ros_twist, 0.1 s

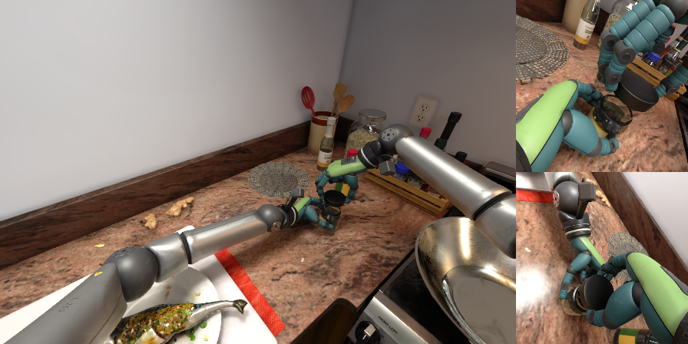R 680 -147 1031, -1 0 -100, 23 97 0, 55, tips 16 11 125, 24 81 125, 6 81 126, -10 43 56, -22 42 51. L 679 -142 946, -1 -88 -47, -100 0 1, 57, tips 15 -9 125, 24 -81 126, 6 -82 125, -10 -40 66, -22 -39 59. Camera 138 11 1470, 82 10 -56, 12 -99 0

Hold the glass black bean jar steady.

right_twist: {linear: {x: 0.000, y: 0.000, z: 0.000}, angular: {x: 0.00, y: 0.00, z: 0.00}}
right_gripper: {position: 0.041}
right_thumb: {thumb_x: 0.000, thumb_y: 0.000, thumb_z: 0.000}
right_index: {index_x: 0.000, index_y: 0.000, index_z: 0.000}
right_middle: {middle_x: 0.000, middle_y: 0.000, middle_z: 0.000}
right_ring: {ring_x: 0.000, ring_y: 0.000, ring_z: 0.000}
right_little: {little_x: 0.000, little_y: 0.000, little_z: 0.000}
left_twist: {linear: {x: 0.000, y: 0.000, z: 0.000}, angular: {x: 0.00, y: 0.00, z: 0.00}}
left_gripper: {position: 0.040}
left_thumb: {thumb_x: 0.015, thumb_y: -0.107, thumb_z: -0.045}
left_index: {index_x: -0.005, index_y: 0.060, index_z: -0.015}
left_middle: {middle_x: -0.005, middle_y: 0.054, middle_z: -0.019}
left_ring: {ring_x: 0.000, ring_y: 0.000, ring_z: 0.000}
left_little: {little_x: 0.000, little_y: 0.000, little_z: 0.000}
